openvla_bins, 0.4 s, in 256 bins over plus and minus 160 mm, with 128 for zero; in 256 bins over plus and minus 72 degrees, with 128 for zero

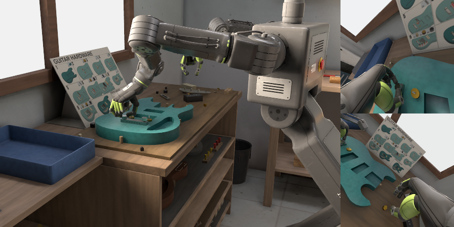R 93 -177 1653, -2 96 28, -96 -10 27, 27, tips 15 26 124, 24 68 125, 6 68 125, -10 40 66, -21 39 60. L -169 18 1398, -1 96 29, 96 -7 27, 6, tips 18 -32 107, 18 -60 108, 7 -44 65, -10 -41 57, -21 -41 52. Base. Camera 496, 1 -96 -29

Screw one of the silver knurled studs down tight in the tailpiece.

127 128 127 128 128 128 73 128 128 128 128 128 128 128 128 128 128 128 128 128 128 128 127 128 129 127 208 152 0 128 128 128 128 128 128 128 127 127 127 127 128 128 128 127 128 128 128
